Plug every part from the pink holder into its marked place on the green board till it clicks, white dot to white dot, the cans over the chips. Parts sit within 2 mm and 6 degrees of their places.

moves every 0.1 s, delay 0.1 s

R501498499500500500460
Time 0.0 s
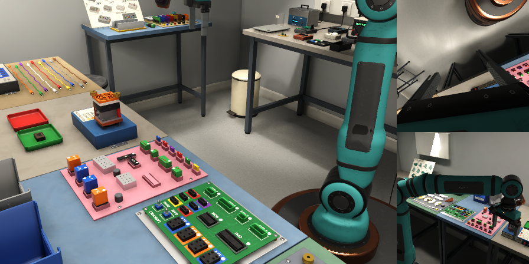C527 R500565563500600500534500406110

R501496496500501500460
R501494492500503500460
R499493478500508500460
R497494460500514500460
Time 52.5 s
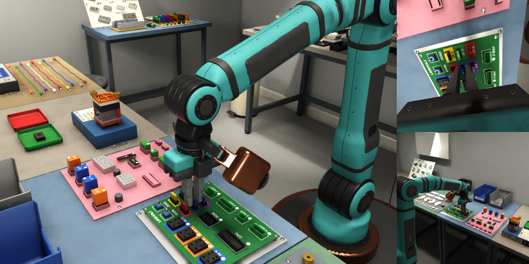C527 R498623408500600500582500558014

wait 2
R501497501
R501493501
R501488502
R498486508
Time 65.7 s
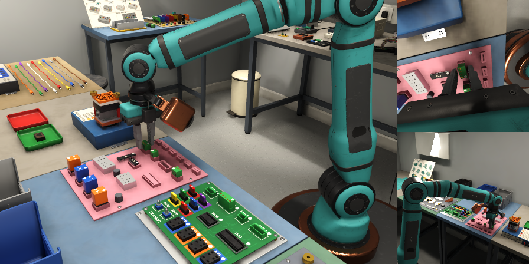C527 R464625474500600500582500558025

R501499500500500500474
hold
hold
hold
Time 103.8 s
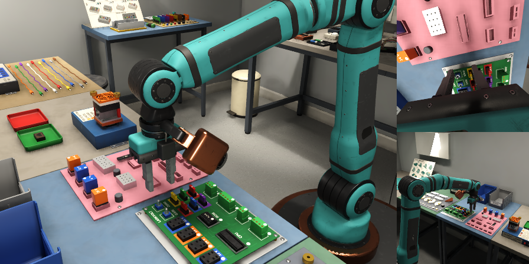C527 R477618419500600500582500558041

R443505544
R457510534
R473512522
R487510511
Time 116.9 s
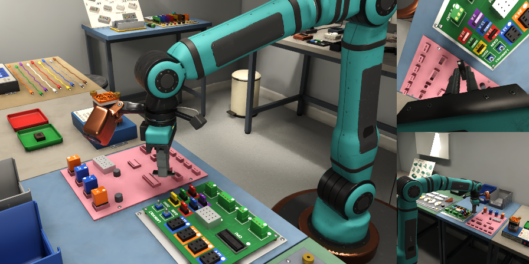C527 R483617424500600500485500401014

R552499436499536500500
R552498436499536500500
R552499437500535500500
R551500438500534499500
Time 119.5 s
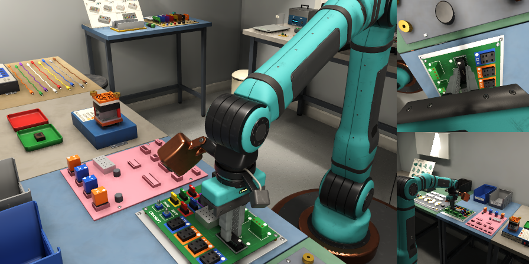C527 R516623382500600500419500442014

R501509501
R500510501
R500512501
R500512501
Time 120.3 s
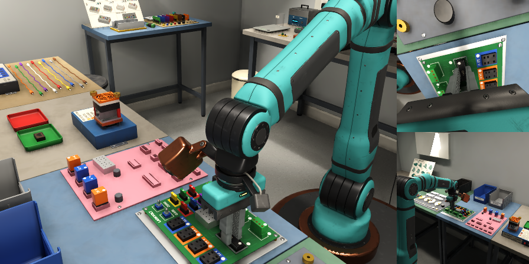C527 R516625382499600500419499442014

R500496501
hold
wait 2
R500496501500501500510
R500496501500501500507
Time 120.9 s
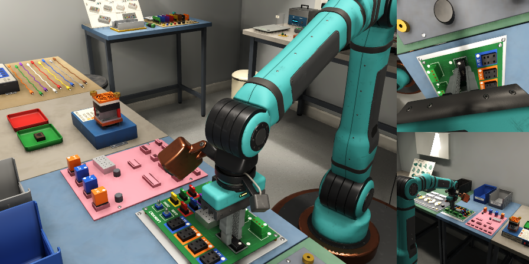C527 R516625382500600500419500442014

hold
R501498501500500500500
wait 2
R500495502500499500500
R499488503500498500500
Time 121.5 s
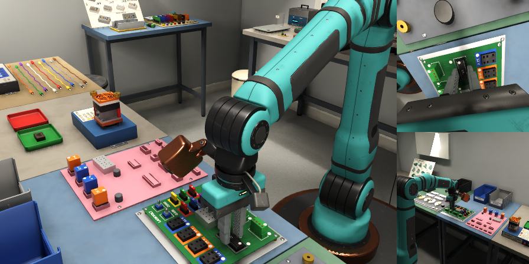C527 R516624382500600500418500443021

R492483509500490500500
R482482518500478500500
R470486528500465500500
R461491537500453500500
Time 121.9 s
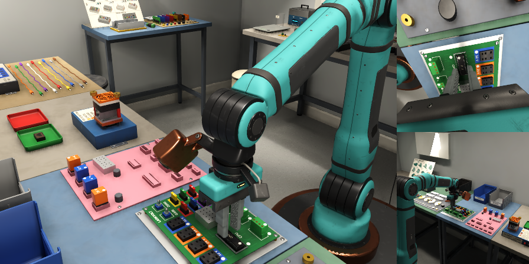C527 R514620384500600500424500435021

R456496542500446500520
R453498545500443500500
R451499546500442500500
R451499546500441501500
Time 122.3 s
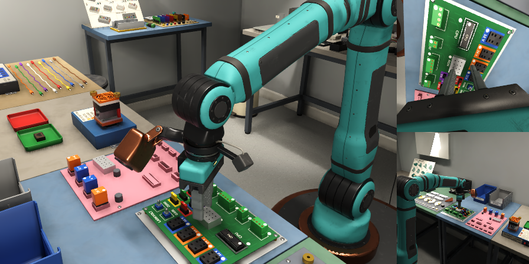C527 R501619396500600500469500405041

R451499546500441501500
R451498546500440501500
R451498547500440500500
R450498547500439500500
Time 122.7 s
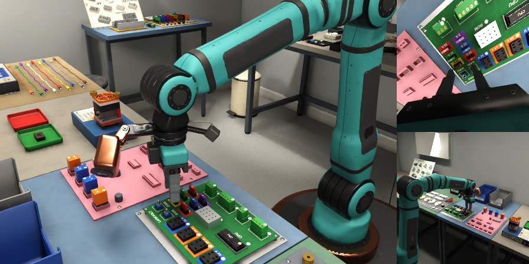C527 R485619411500600500534500406041

R449499548500438500500
R449499548500438501500
R449499548500438501500
R449499548500438500500
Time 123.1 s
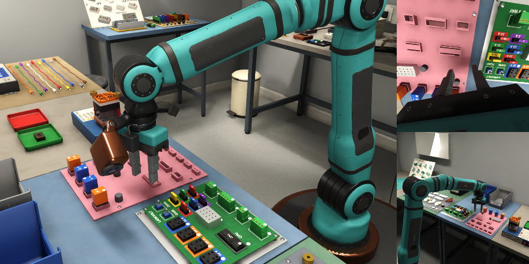C527 R468618426500600500586500450041

R450498547501438500500
R450499547501439500500
R454502544501443500500
R458507539501449500500
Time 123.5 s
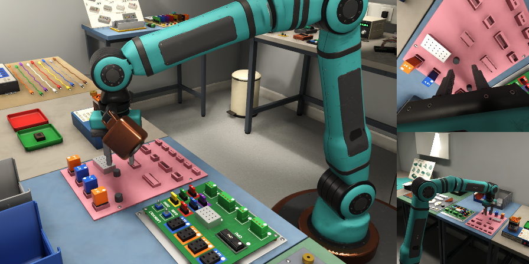C527 R452618442500600500599500517041

R470511529501463500500
R481512517500477501500
R493509508
R498505502500496501500
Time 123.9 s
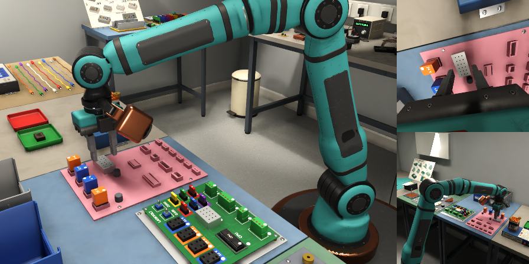C527 R440621452500600500580500560041

R501502500501499500500
R501500500
hold
hold
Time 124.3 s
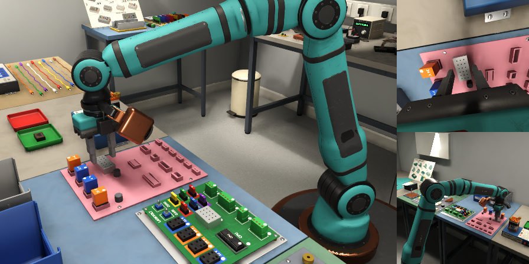C527 R439623453500600500577500563041

hold
hold
R502499499
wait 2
R501499499
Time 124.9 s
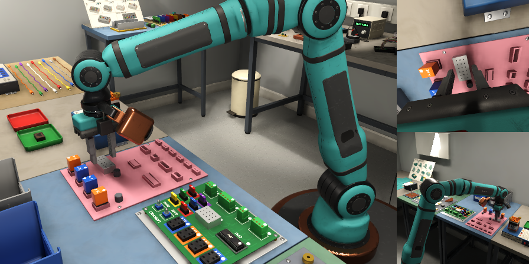C527 R440623453500600500578500563041

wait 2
R501501500
R501504500
R501508500
R500510500
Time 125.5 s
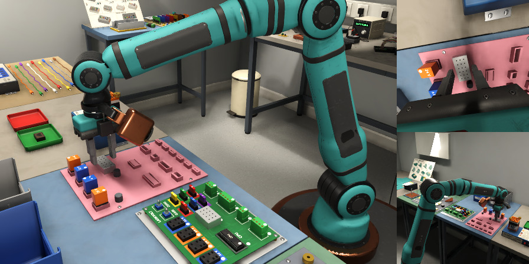C527 R440624453500600500578500563041

R500509500
R501506500
R501503500
hold
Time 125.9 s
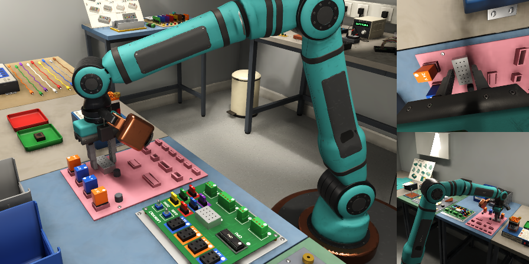C527 R439627453500600500578500563041

hold
R501499500500500500460
hold
hold
hold
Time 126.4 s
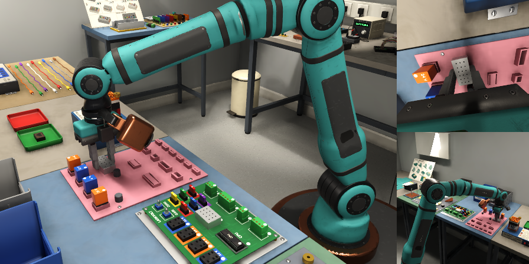C527 R440628453500600500578500563032

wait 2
R501492500
R502483498
R508471493
R517465485
R531471472500501500500
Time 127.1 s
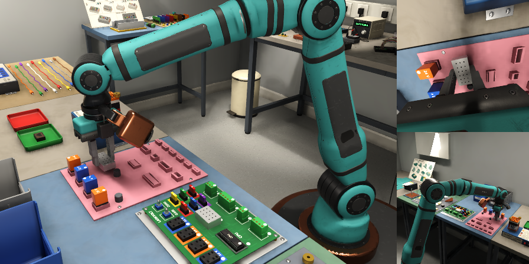C527 R440624452500600500578500563032

R544482461
R554493452500502500500
R558497448
R560499447499502500500
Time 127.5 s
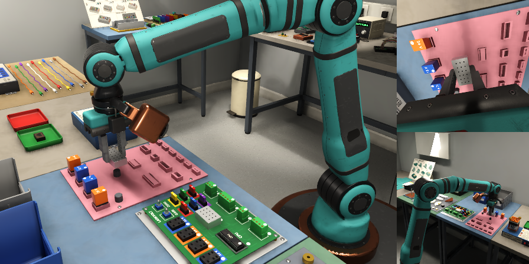C527 R452617441500600501578500562032

R560499446
R561499446
R561499446499501500500
R561499446
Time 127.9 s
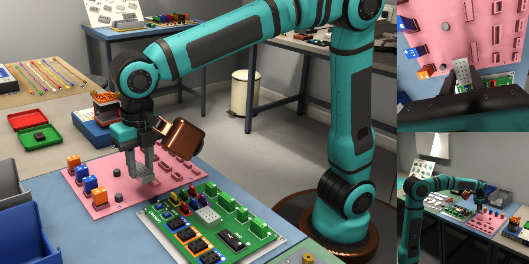C527 R471617424499600501579500561032

R561499446499502500500
R560499446
R560499446
R560499447499501499500
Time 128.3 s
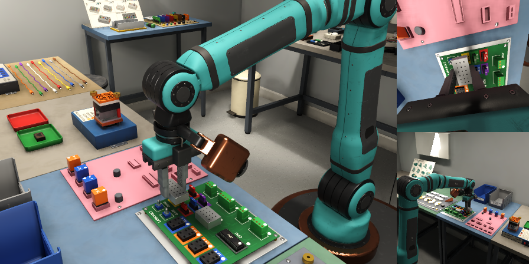C527 R490617406499600501580501559032

R559500448
R553504453500501499500
R544507461
R530510473
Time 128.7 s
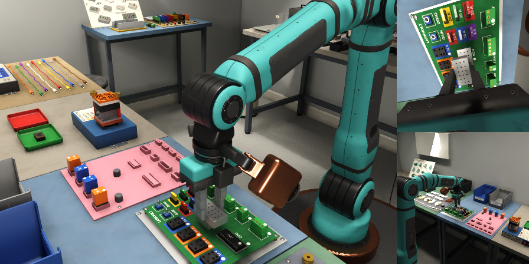C527 R509617389499600501581500559032

R518510485499501499500
R508508495
R503504499
hold
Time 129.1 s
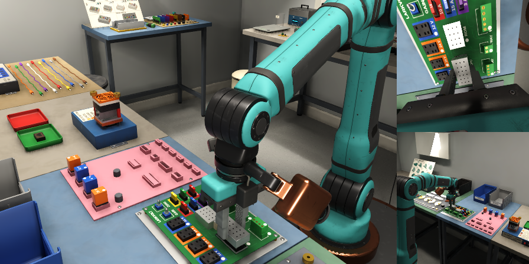C527 R516621382500600501582500558032

hold
R500499501
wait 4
R500499502
hold
hold
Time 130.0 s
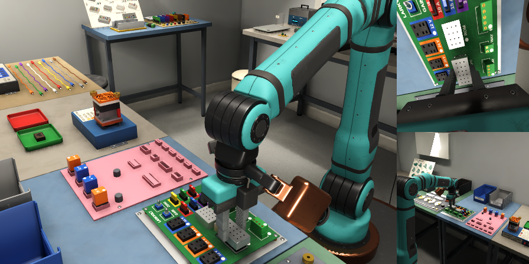C527 R516621382500600500582500558032

hold
hold
R501501501
R501504501
R501507501
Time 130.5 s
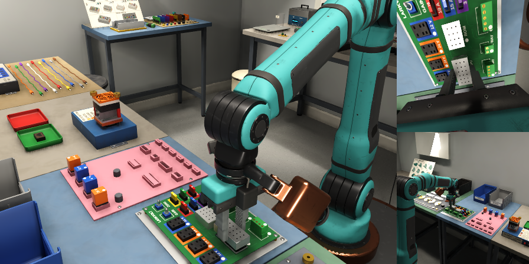C527 R516622382500600500582500558032

R500508501
R500508501
R500508501
R501508501
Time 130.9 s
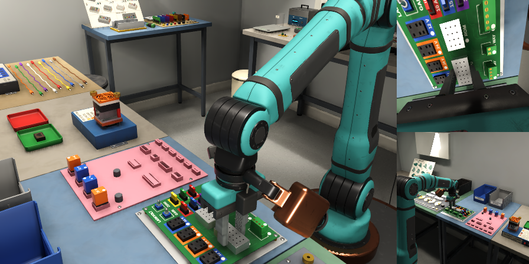C527 R516625382500600500582500558032

R501510501
R501512501
R500514501
R500515501
hold
R500510501
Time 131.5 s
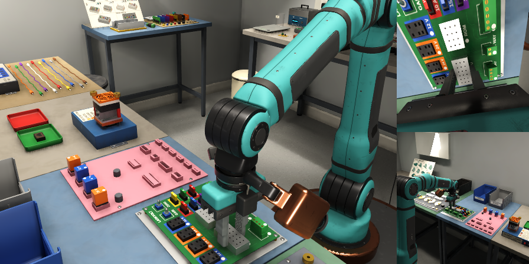C527 R516625382500600500582500558032

R501505501
R501501501
R501498501
R501497501
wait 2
R500497501500500500510
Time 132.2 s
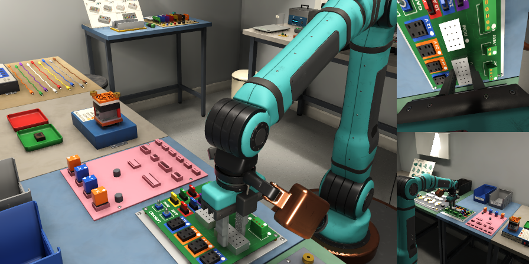C527 R516625382500600500582500558032

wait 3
R501499501
hold
R501497501
R501492501
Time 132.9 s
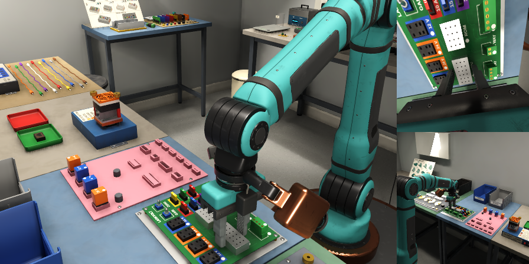C527 R516625382500600500582500558042

R499485503
R494482508
R485482515
R471488527
